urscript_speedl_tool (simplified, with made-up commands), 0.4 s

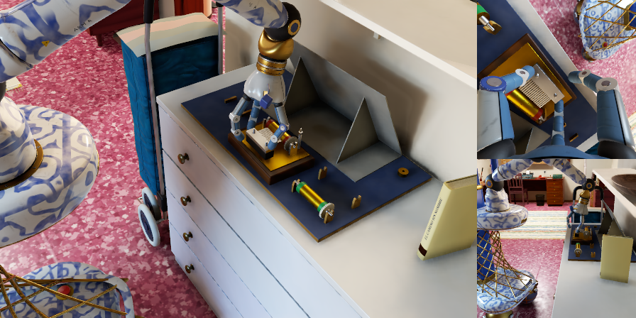R 51 721 908, -19 96 -22, -83 -3 56, 65, tips 0 -47 147, 26 15 145, -35 26 147. Base. Camera 801, 2 66 75, 100 -3 0

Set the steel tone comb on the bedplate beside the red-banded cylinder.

speedl(in_tool([0.000, 0.000, 0.000, 0.01, 0.00, 0.00]), a=5)
rq_move(140)
set_thumb([0.000, -0.029, 0.005])
set_index([0.000, 0.000, 0.000])
set_middle([-0.023, 0.032, 0.005])
set_base([0.000, 0.000, 0.000])
